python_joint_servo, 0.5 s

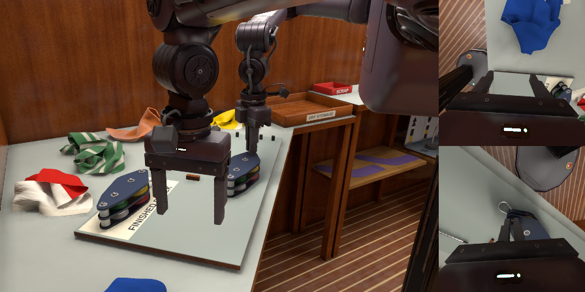R joints 96 29 -110 116 -72 -2 135, 378 -83 83, 0 0 -100, -65 76 0, 7. L joints 123 76 -127 120 -82 4 42, 385 347 147, 0 0 -100, 100 1 0, 79. Torso joints 731. Base. Camera 223 736 416, 27 -89 -37, -96 -29 0
right.servo_j([1.680, 0.502, -1.921, 2.020, -1.264, -0.042, 2.364])
right.gripper.move(0.007)
left.servo_j([2.139, 1.329, -2.208, 2.090, -1.430, 0.069, 0.733])
left.gripper.move(0.079)
torso.move(0.731)
base.move(0.000, 0.000, 0.000)

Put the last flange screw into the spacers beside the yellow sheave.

right.servo_j([1.642, 0.517, -1.878, 2.015, -1.297, -0.061, 2.874])
right.gripper.move(0.022)
left.servo_j([2.140, 1.328, -2.208, 2.089, -1.431, 0.070, 0.733])
